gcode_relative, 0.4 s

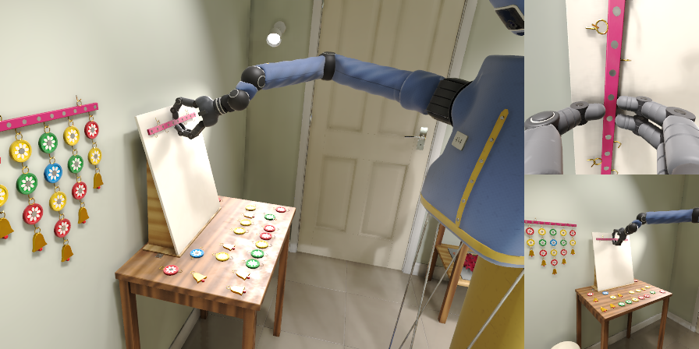R 984 -482 437, 88 -27 -40, -38 12 -92, 15, tips 0 -21 158, 15 17 160, -15 17 160. Base. Camera 770 806 720, -9 -93 -35, -100 7 6

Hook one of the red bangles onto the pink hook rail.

G91 G1 X-29.5 Y14.3 Z2.6 A2.1 B0.3 C-0.4 S36.8
M100 (thumb) 0.0 -12.4 1.2
M100 (index) 0.0 12.3 0.0
M100 (middle) 0.0 12.3 0.0
